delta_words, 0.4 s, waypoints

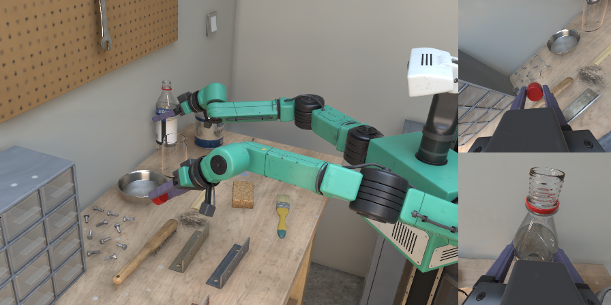R -190 660 1487, -79 50 35, 41 0 91, 64. L -121 617 930, -65 65 39, 73 38 57, 33. Camera 799, 3 47 88, 100 -6 0

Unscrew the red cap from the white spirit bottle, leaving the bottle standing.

R left 3 down 18 near 3 tipaway 0 close 6 L right 2 up 1 near 1 tipaway 0 close 33
